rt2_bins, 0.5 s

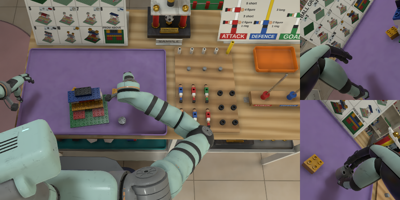R 473 -147 880, 0 0 -100, 100 3 0, 25, tips 13 20 104, 20 57 105, 5 58 105. L 431 249 923, 1 0 -100, -96 29 -1, 72, tips 13 3 105, 20 -81 106, 6 -81 105. Base. Camera 19 -237 1949, 35 0 -94, 1 -100 0

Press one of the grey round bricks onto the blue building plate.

0 111 201 172 128 129 148 222 128 132 127 128 127 128 128 126 127 128 128 128 128 128 128 28 128 128 128 128 128 128 128 128 128 128 128 128
